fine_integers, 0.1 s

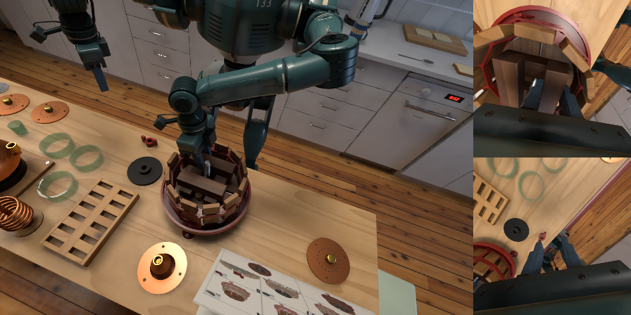R 328 -339 244, 1 -3 -100, -73 -69 1, 34. L 446 -10 148, 3 20 -98, -99 16 0, 33. Base. Camera 796 91 653, -60 -2 -80, -18 98 11
32848,-33928,24393,28661,-12322,255,3398,44580,-991,14839,-19272,22739,1949,3344,0,0,0

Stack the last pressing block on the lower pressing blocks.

32892,-33923,24361,28660,-12319,250,3398,44593,-964,14532,-19280,22789,1933,35,2,-10,3
